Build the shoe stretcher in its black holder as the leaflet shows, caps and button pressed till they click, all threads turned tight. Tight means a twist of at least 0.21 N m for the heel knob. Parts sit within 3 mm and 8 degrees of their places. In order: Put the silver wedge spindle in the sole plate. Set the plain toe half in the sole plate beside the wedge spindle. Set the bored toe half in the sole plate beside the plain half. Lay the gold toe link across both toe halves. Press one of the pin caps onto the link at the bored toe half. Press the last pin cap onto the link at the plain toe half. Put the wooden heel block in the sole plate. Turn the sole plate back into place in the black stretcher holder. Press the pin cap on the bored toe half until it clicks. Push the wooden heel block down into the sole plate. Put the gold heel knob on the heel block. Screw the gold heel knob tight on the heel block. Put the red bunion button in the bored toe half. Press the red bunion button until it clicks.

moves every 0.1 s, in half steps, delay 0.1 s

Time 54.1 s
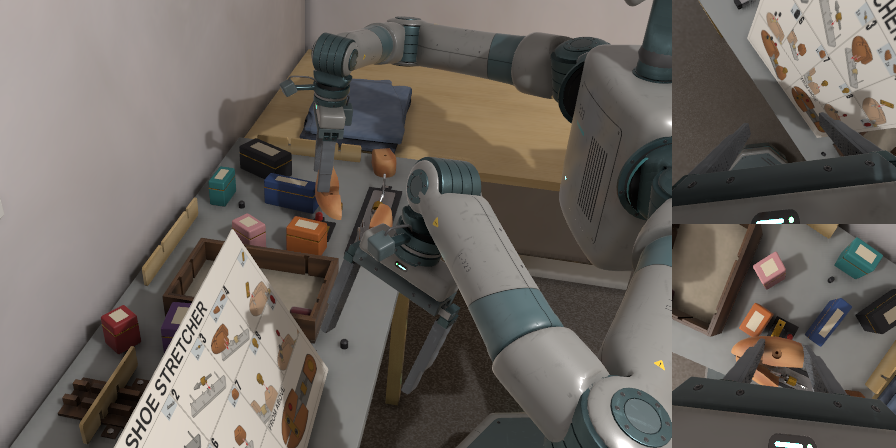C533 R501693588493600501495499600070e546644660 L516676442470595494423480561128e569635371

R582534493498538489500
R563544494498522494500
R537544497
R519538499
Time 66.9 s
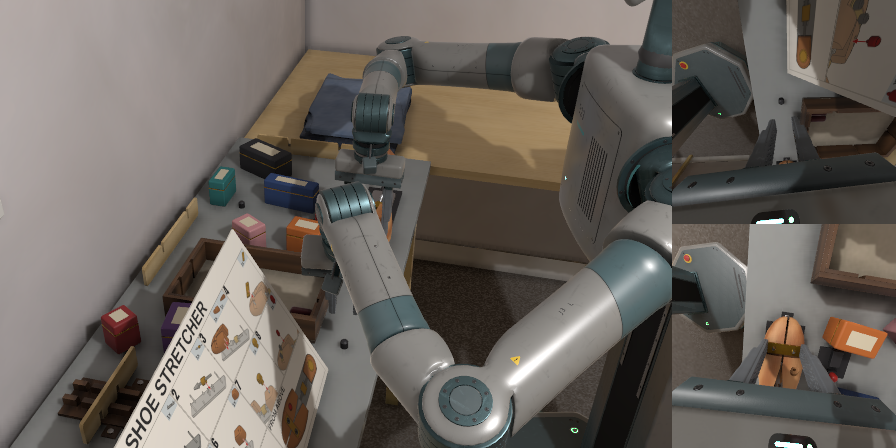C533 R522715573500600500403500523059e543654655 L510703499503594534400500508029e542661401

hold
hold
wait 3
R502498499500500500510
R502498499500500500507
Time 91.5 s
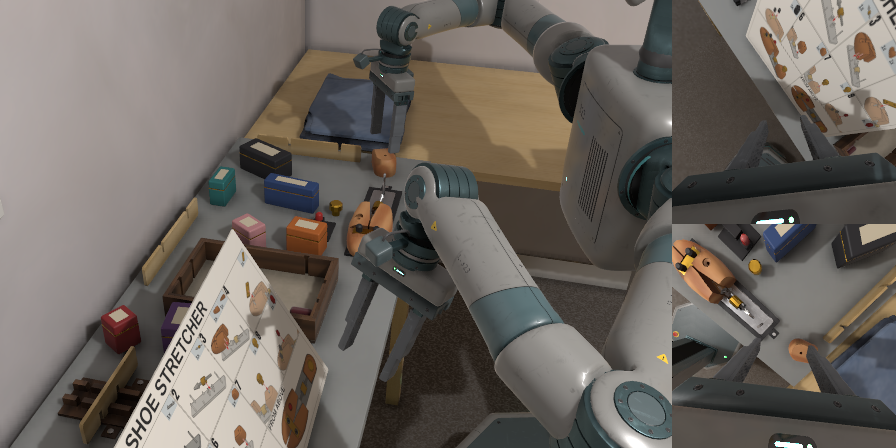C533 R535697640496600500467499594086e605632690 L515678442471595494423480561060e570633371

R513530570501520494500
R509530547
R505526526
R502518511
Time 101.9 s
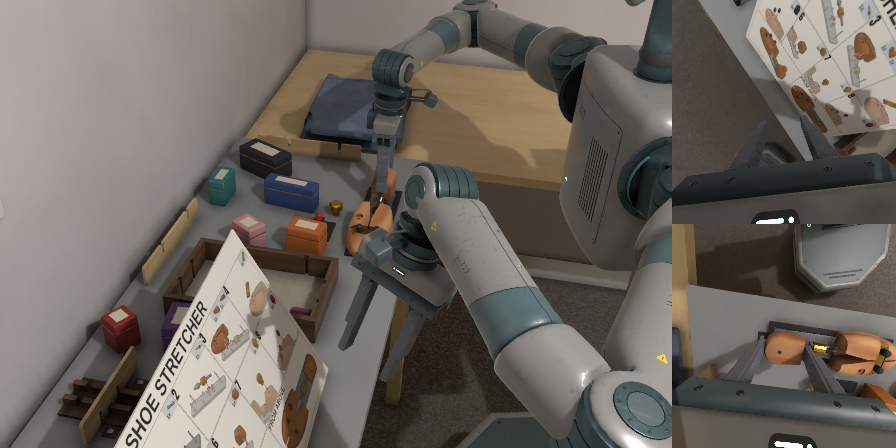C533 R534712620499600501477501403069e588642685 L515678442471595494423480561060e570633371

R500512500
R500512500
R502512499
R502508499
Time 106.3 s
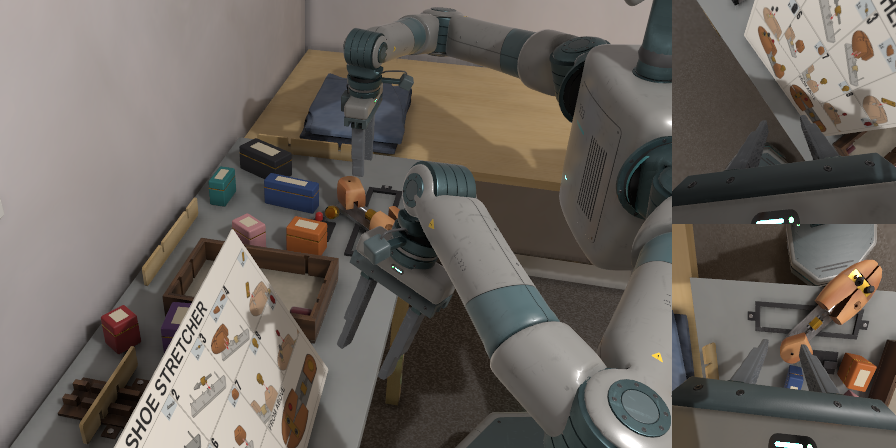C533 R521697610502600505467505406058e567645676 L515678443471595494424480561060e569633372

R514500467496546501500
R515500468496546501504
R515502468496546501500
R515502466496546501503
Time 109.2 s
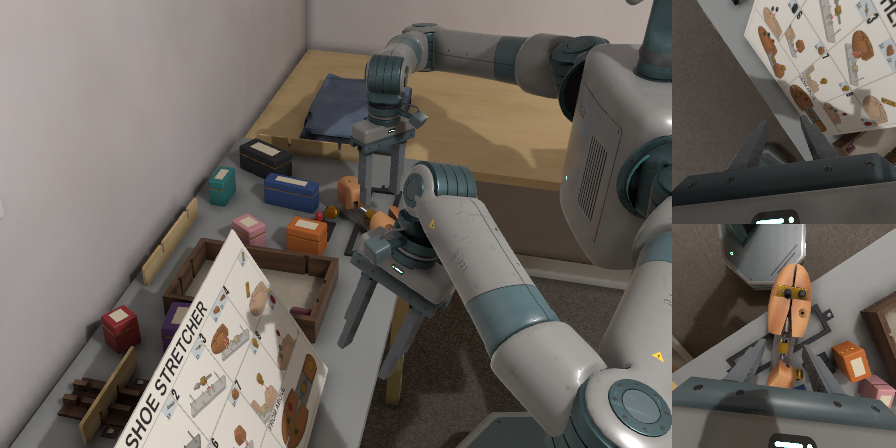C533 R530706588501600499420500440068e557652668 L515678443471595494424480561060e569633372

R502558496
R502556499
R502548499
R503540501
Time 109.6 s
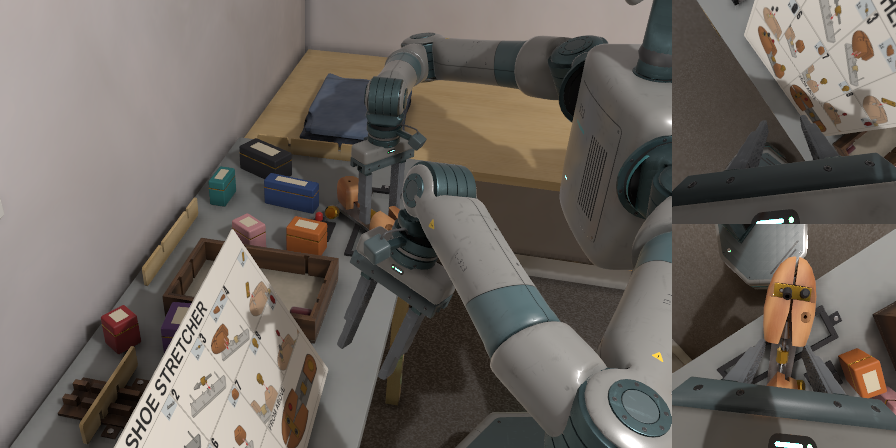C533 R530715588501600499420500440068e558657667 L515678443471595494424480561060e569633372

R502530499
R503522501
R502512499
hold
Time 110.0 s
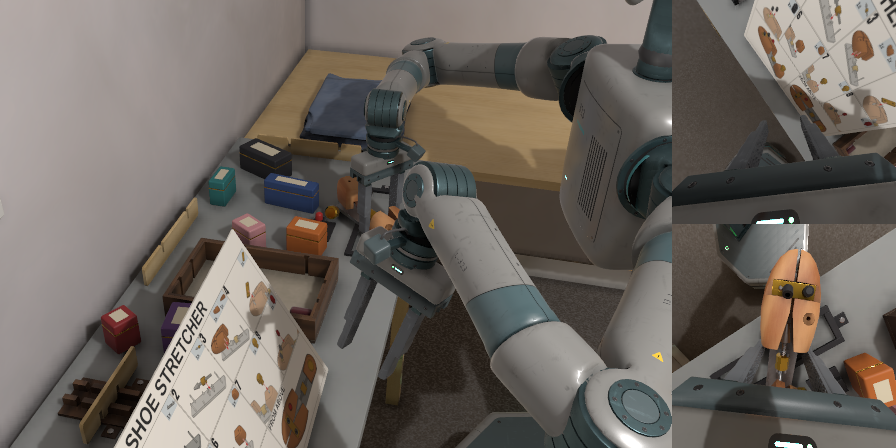C533 R530720587501600499420500440068e559660667 L515678443471595494424480561060e569633372

hold
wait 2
R501500502501500502492
R501500502501498502487
R501500502
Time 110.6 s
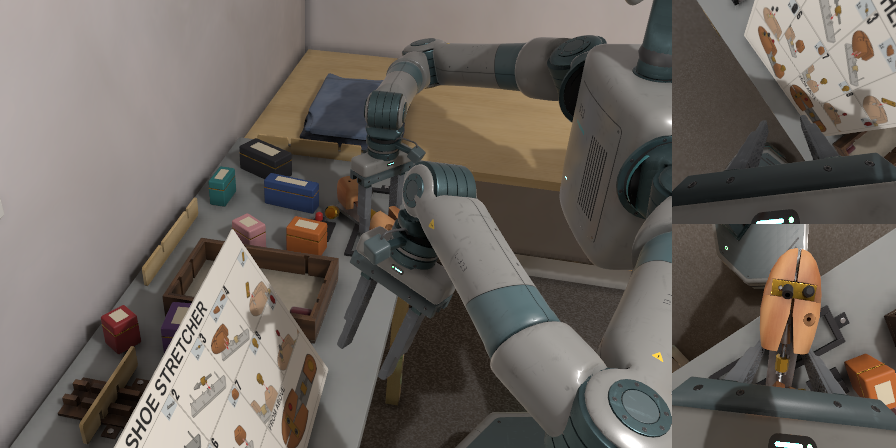C533 R530721587500600499420500440066e559660667 L515678443471595494424480561060e569633372

hold
hold
R500498500500500500497
hold
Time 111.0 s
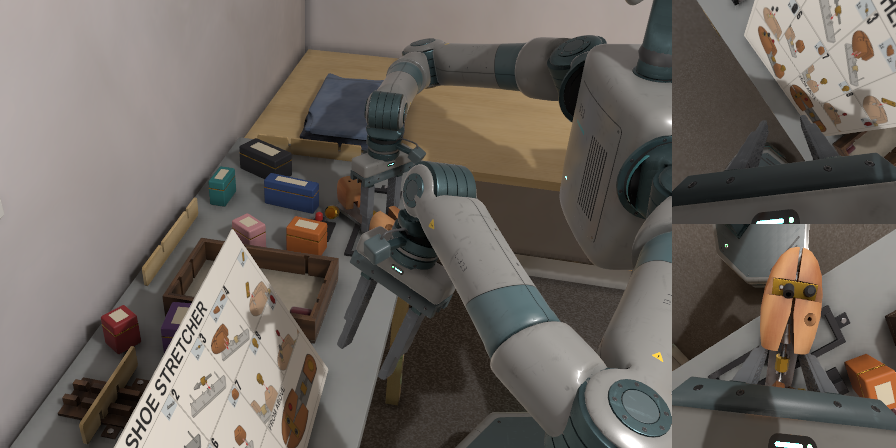C533 R530721588500600500420500440055e559660667 L515678443471595494424480561060e569633372

hold
hold
R503498501500500500496
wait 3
R503498501500500500490
hold
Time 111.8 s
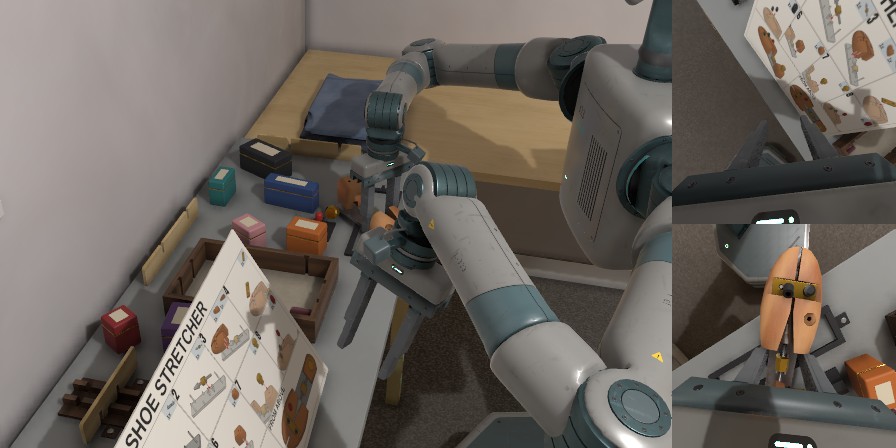C533 R529721588500600500420500440052e559660667 L515678443471595494424480561060e569633372

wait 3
R502496499
R502494499
R502492499
hold
R502488499
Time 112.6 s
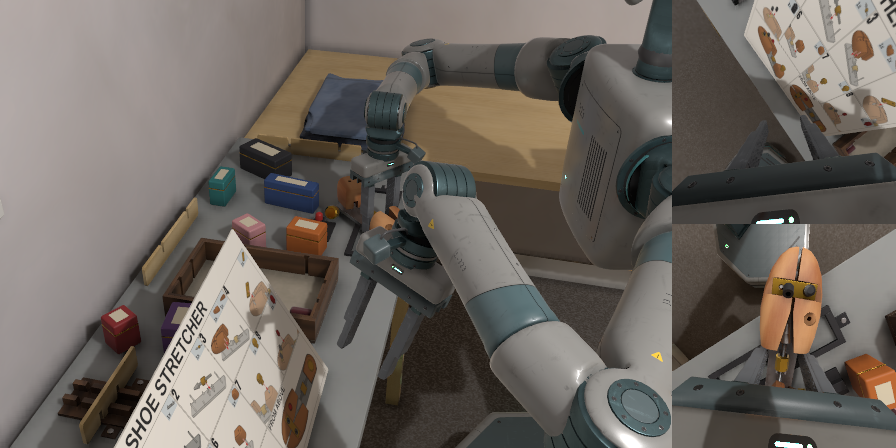C533 R530721588500600500420500440051e559660667 L515678443471595494424480561060e569633372

hold
R501488502
R501490502
hold
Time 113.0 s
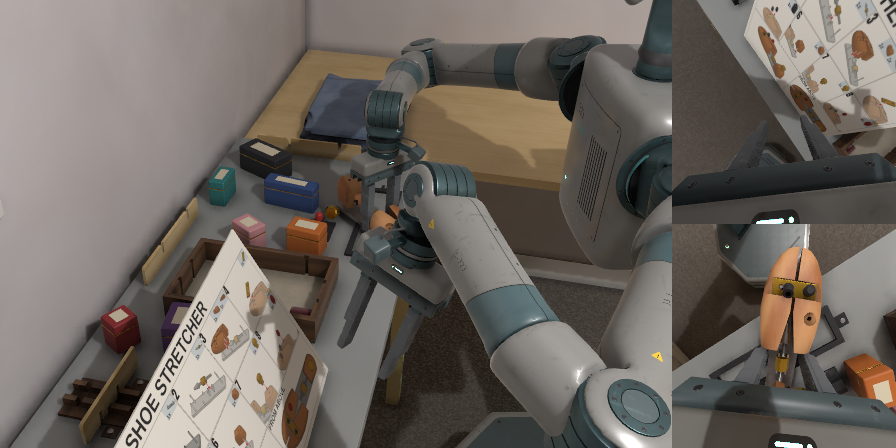C533 R529720588500600500420500440051e559660667 L515678443471595494424480561060e569633372

hold
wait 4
R503494501500502500500
R503494501500504500500
R501494502500506500500
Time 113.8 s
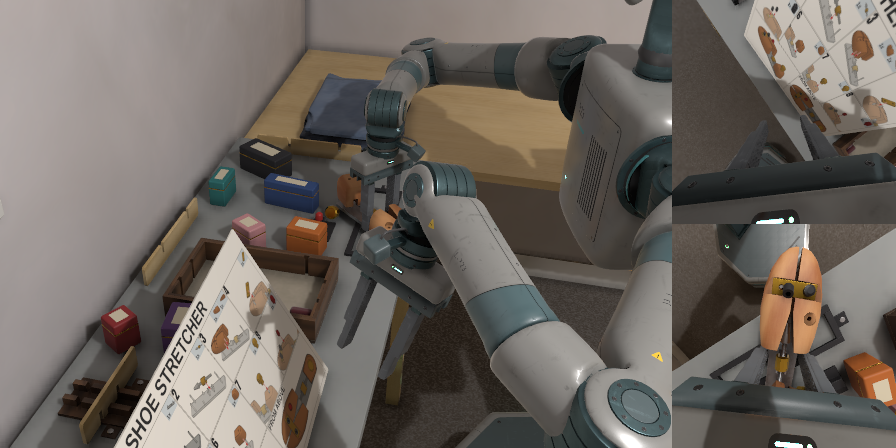C533 R529720588500600500420500440051e559660667 L515678443471595494424480561060e569633372

R501494502500508500500
R502494503500512500500
R502490503498514501500
R502490506498516501500
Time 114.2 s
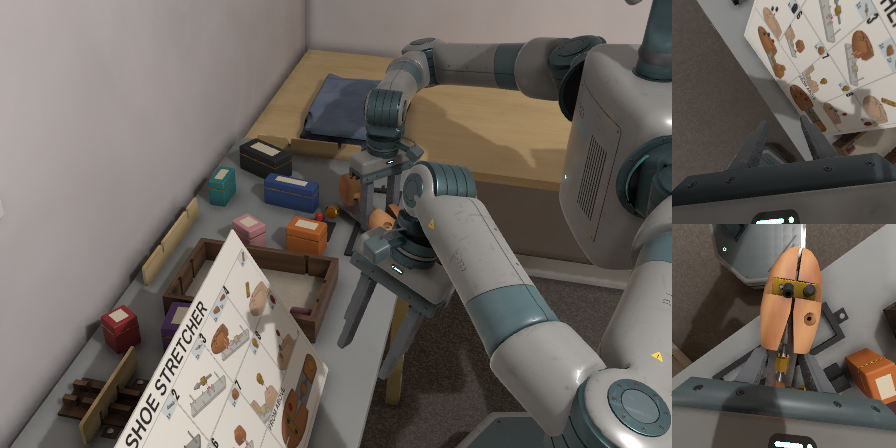C533 R529720588500600500416500445051e559660667 L515678443471595494424480561060e569633372

R502492506498516501500
R501494509500518500500
R500494507500522500500
R498494508500524500500
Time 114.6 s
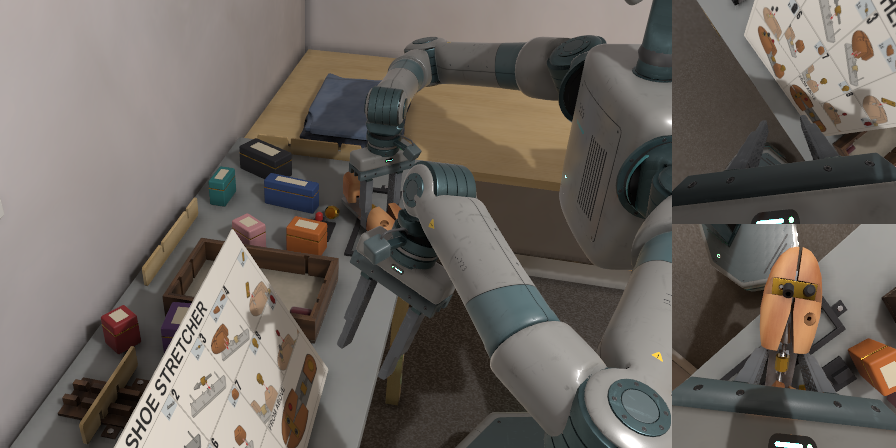C533 R529719589500600500411500454051e560659668 L515678443471595494424480561060e569633372

R501494509500526500500
R501494509500526500500
R501494509500526500500
R501494509500526500500
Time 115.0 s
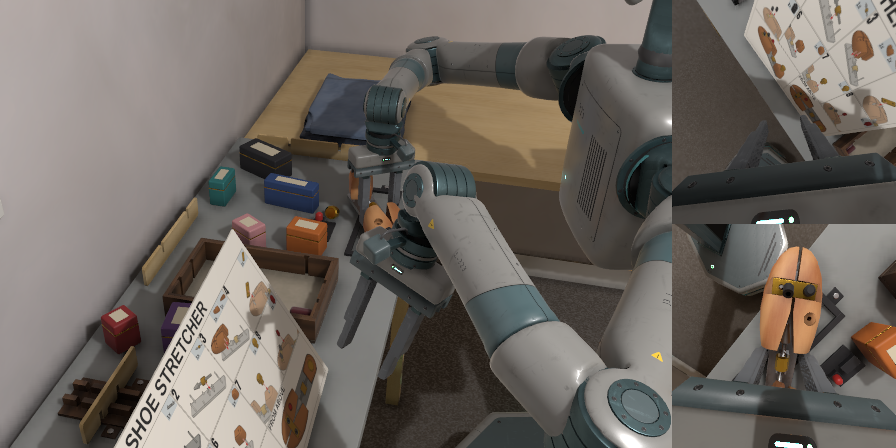C533 R529719591500600500405500470051e562659669 L515678443471595494424480561060e569633372

R499494510500526500500
R499494510500528500500
R501494509498528501500
R501494509498526501500
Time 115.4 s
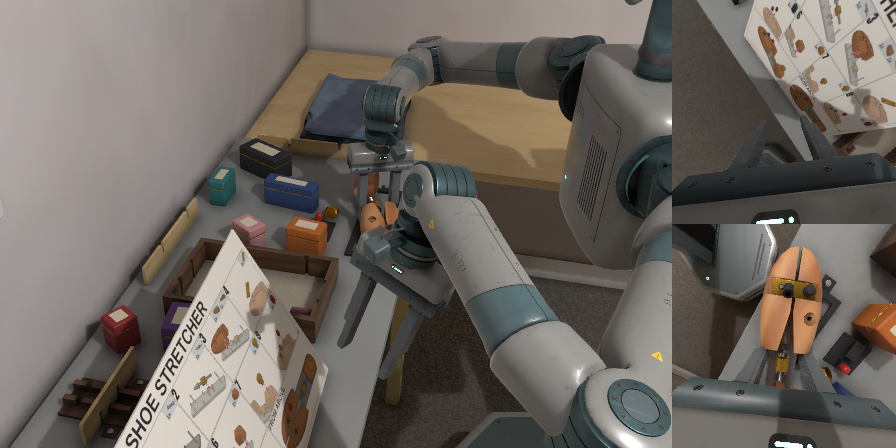C533 R529719593500600500401500484051e563659670 L515678443471595494424480561060e569633372

R501494509498526501500
R501494509500524500500
R500494507500524500500
R500494507500522500500
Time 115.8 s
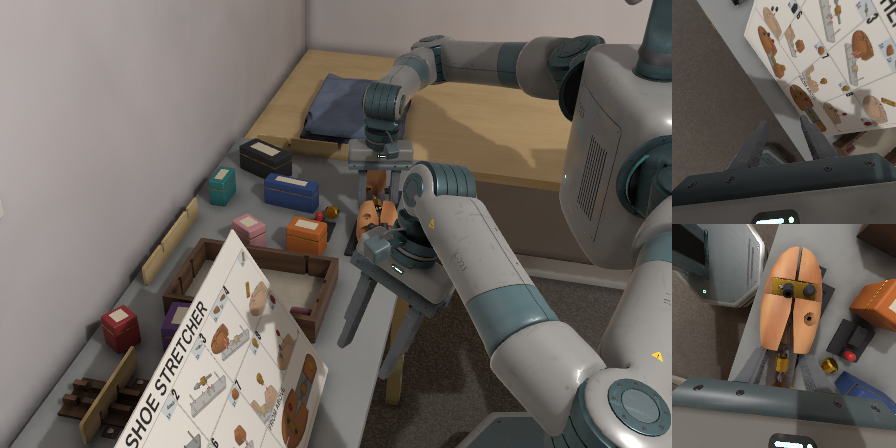C533 R528719594500600500400500502051e564659671 L515678443471595494424480561060e569633372

R500494507500520500500
R502494506500518500500
R502494506500516500500
R501494504498514501500
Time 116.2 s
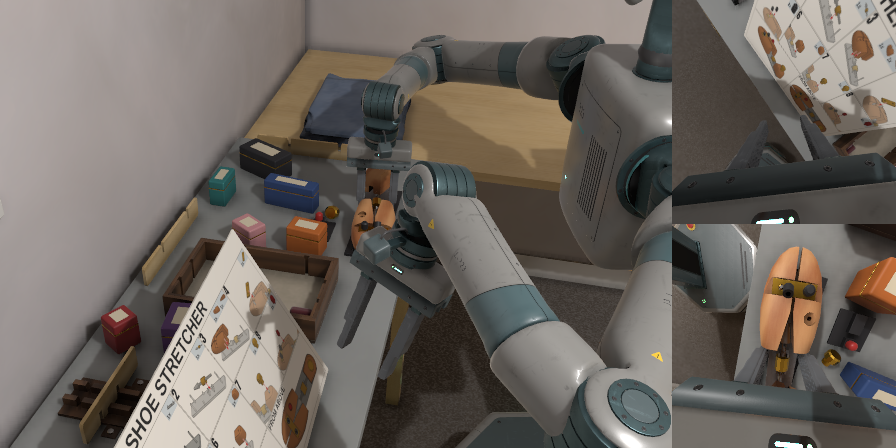C533 R528719595500600500401500512051e565659671 L515678443471595494424480561060e569633372

R501494504498512501500
R502494503500510500500
R502494503500510500500
R501492502500508500500
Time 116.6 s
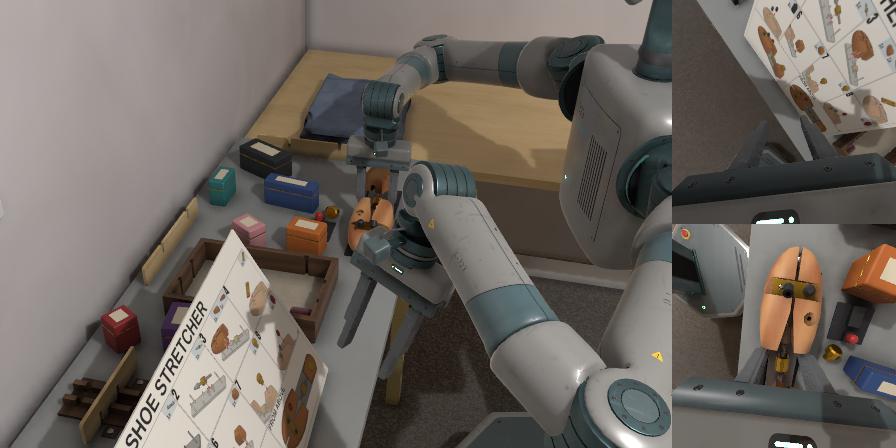C533 R528719596500600500402500519051e566659672 L515678443471595494424480561060e569633372

hold
hold
R503494501500502500500
hold
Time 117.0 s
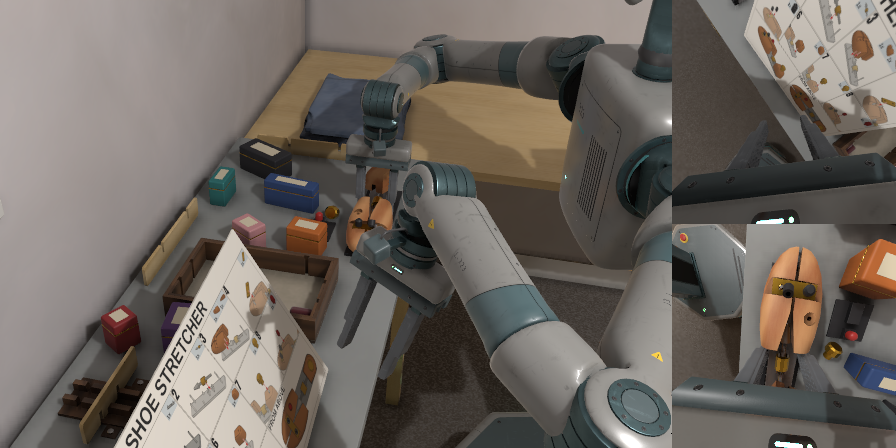C533 R528719597500600500403500522051e566659672 L515678443471595494424480561060e569633372

hold
hold
R502494499
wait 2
R502494499498500501500
R500496500498500504500
R500496500497500507500
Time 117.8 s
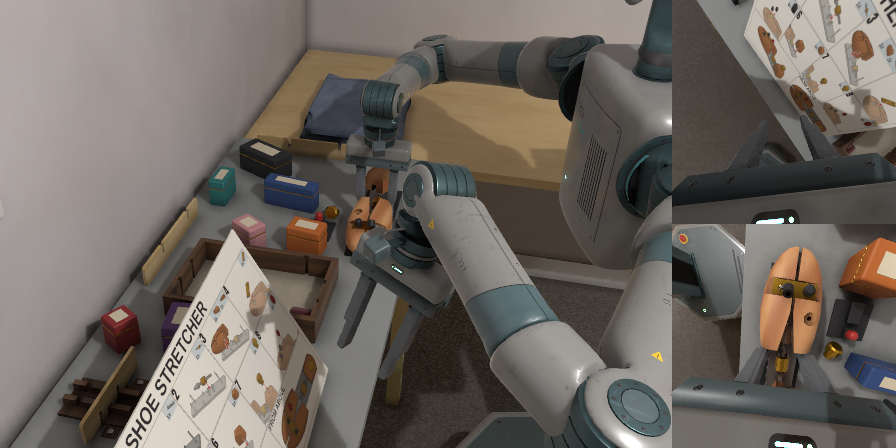C533 R528719597500600500403500523051e566659672 L515678443471595494424480561060e569633372

R502496499497500507500
R502496499499500506500
R503496498498500504500
R502498499
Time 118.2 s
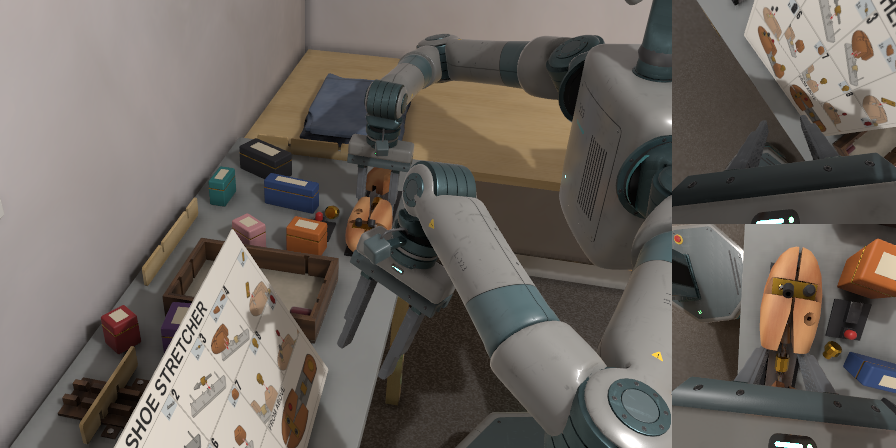C533 R528720597496600499403497523051e568659673 L515678443471595494424480561060e569633372

hold
R502498499
hold
hold
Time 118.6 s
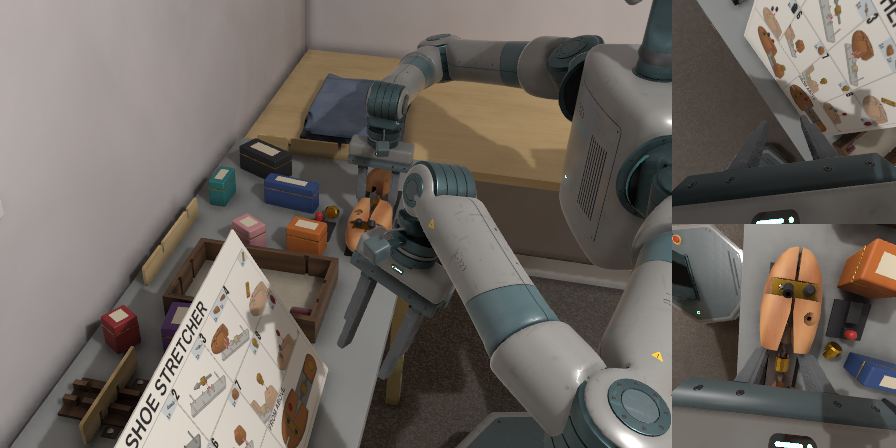C533 R528720597496600498403496523051e568659673 L515678443471595494424480561060e569633372

hold
R504494499
hold
R506494498
hold
R504494499
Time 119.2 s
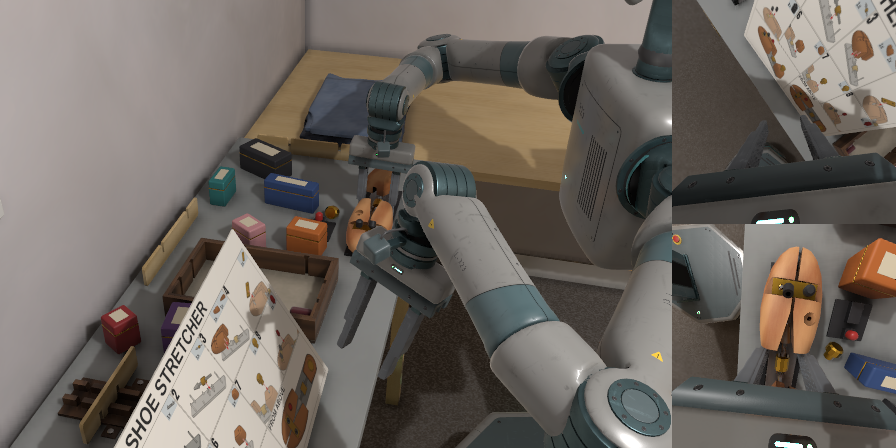C533 R528720596496600498403496523051e569659673 L515678443471595494424480561060e569633372

hold
hold
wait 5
R502496499499500496500
R502498499498498494500
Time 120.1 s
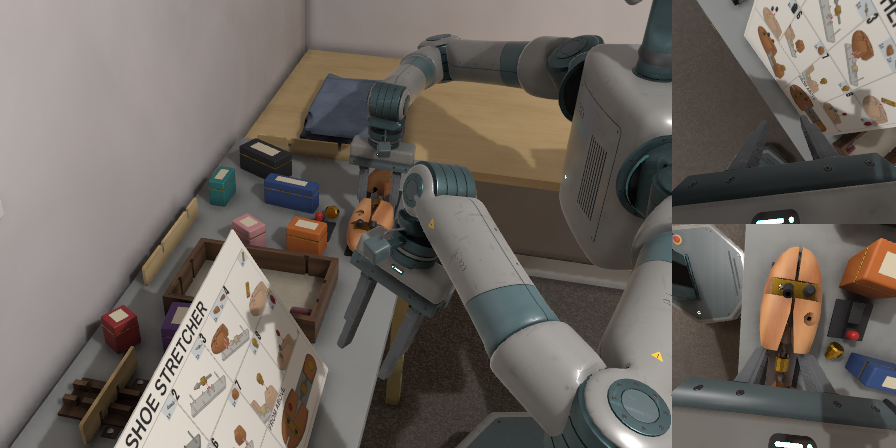C533 R528721596496600498403497523051e569660673 L515678443471595494424480561060e569633372

R502498499498498494500
hold
R503496501499500498500
hold
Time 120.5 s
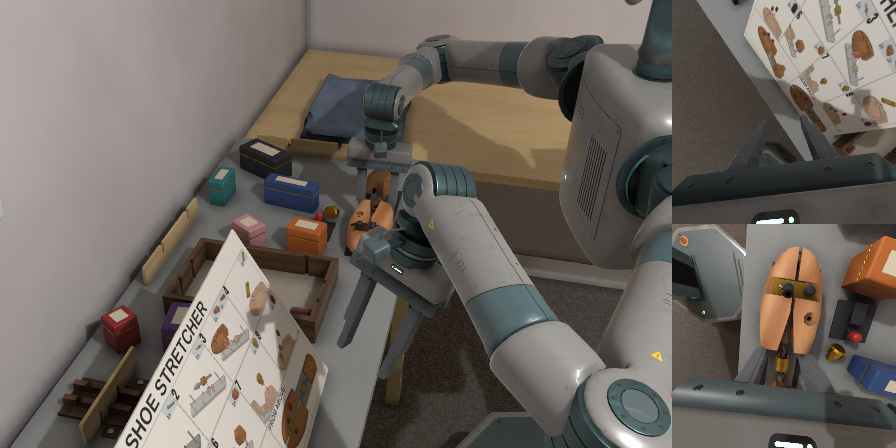C533 R528721596499600498403500522051e568660673 L515678443471595494424480561060e569633372

R504494502
R504494502
hold
hold
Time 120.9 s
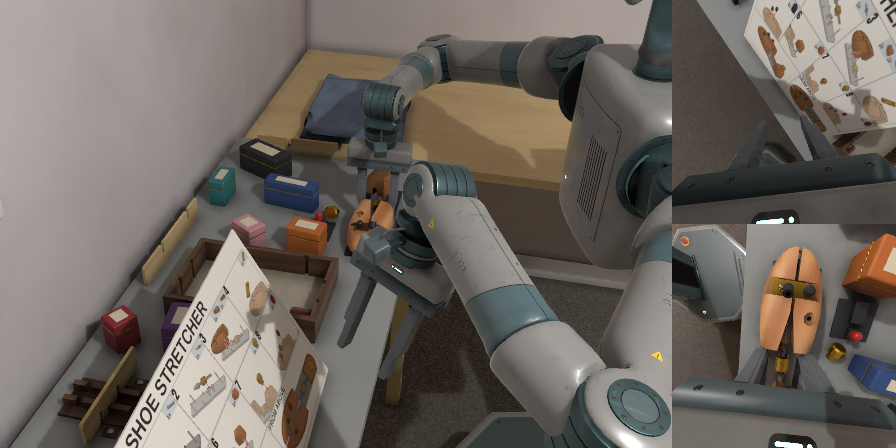C533 R529721597499600498403500522051e568660673 L515678443471595494424480561060e569633372

R501494502
hold
hold
R503494501
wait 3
R503496501500502500500
hold
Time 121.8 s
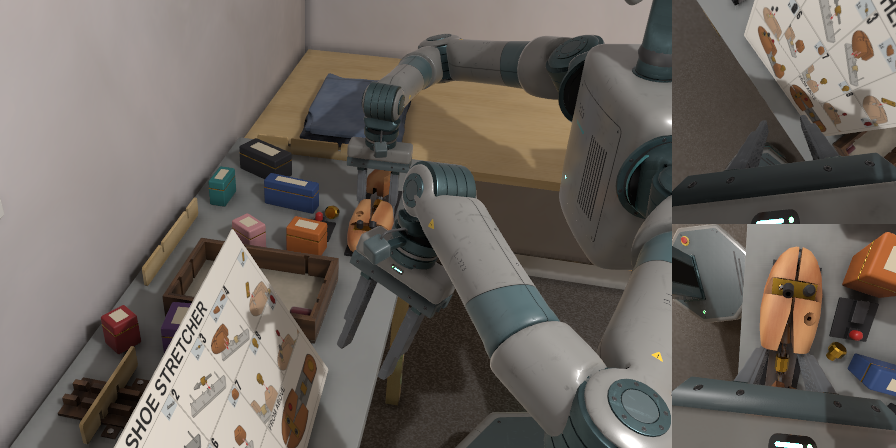C533 R529721597499600498403500522051e569659674 L515678443471595494424480561060e569633372

hold
hold
R502496499502500499500
hold
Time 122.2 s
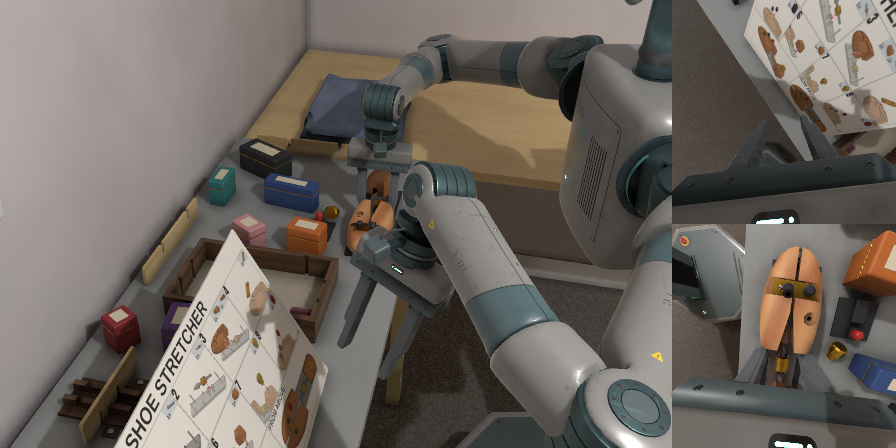C533 R529722597500600498403500523051e569660673 L515678443471595494424480561060e569633372

hold
hold
R501494502501500502500
hold
hold
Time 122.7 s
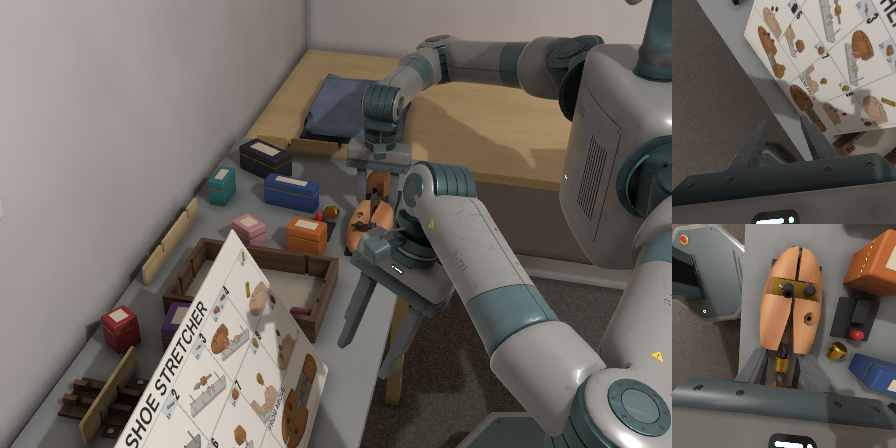C533 R529722597500600499403500523051e568660673 L515678443471595494424480561060e569633372

R503494501500500500500
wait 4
R502496499
hold
hold
R502496499500500500500
hold
hold
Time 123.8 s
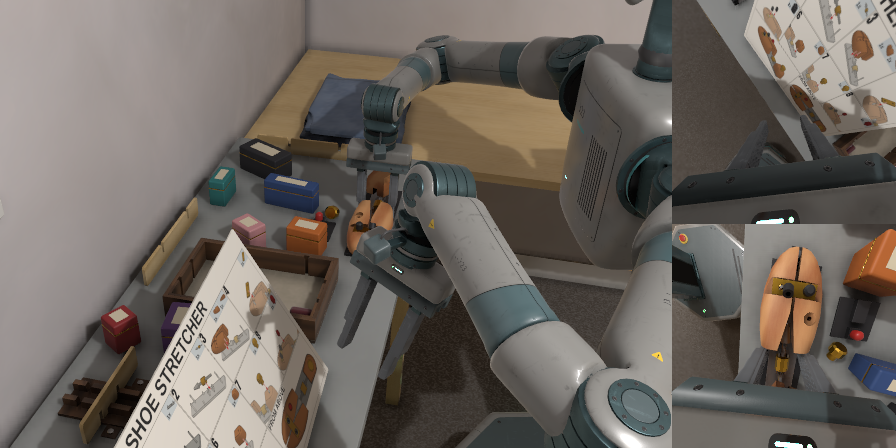C533 R529722597500600500403500523051e568660673 L515678443471595494424480561060e569633372

R502496499500500500500
hold
hold
R502500499500500500510
R502500499500500500505
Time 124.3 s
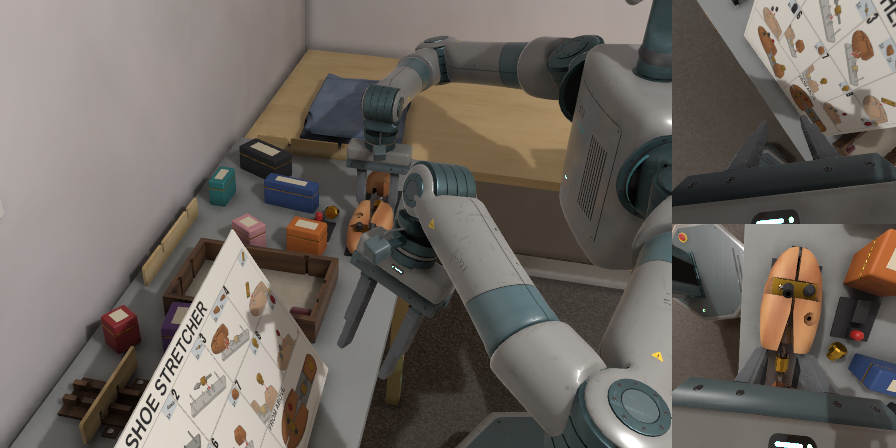C533 R529722597500600500403500523051e567660672 L515678443471595494424480561060e569633372

R503498501
R503486501500500500505
R503468501
R503444501
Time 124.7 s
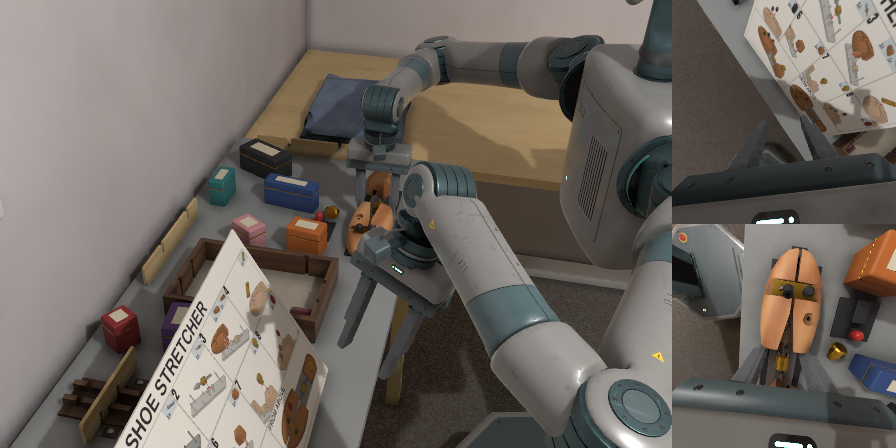C533 R529721597500600500403500523061e567660672 L515678443471595494424480561060e569633372

R501426502e485464503
R503420501
R502420499
R502434499
